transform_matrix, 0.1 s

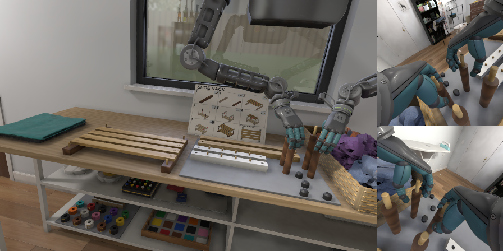R 146 71 140, -6 22 -97, 96 29 1, 41, tips 15 19 124, 21 75 125, 4 74 125, -12 75 122. L 146 160 141, -6 -21 -98, -95 30 -1, 40, tips 15 -19 124, 21 -74 125, 4 -74 125, -12 -75 122. Base. Camera 988 -177 426, -94 -18 -31, -21 97 8
right matrix: -0.283 0.957 -0.059 0.146 0.931 0.289 0.222 0.071 0.230 0.008 -0.973 0.140; gripper: 0.041; thumb: 0.015 0.019 0.124; index: 0.021 0.075 0.125; middle: 0.004 0.074 0.125; ring: -0.012 0.075 0.122
left matrix: -0.300 -0.952 -0.057 0.146 -0.928 0.305 -0.212 0.160 0.220 -0.010 -0.975 0.141; gripper: 0.040; thumb: 0.015 -0.019 0.124; index: 0.021 -0.074 0.125; middle: 0.004 -0.074 0.125; ring: -0.012 -0.075 0.122
base: 0.000 0.000 0.000

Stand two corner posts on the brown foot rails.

right matrix: -0.283 0.957 -0.059 0.146 0.931 0.289 0.222 0.071 0.229 0.008 -0.973 0.140; gripper: 0.032; thumb: 0.015 0.024 0.124; index: 0.021 0.071 0.125; middle: 0.004 0.069 0.125; ring: -0.012 0.070 0.122
left matrix: -0.299 -0.952 -0.057 0.146 -0.929 0.305 -0.212 0.160 0.219 -0.010 -0.976 0.141; gripper: 0.031; thumb: 0.015 -0.024 0.124; index: 0.021 -0.069 0.125; middle: 0.004 -0.069 0.125; ring: -0.012 -0.070 0.122
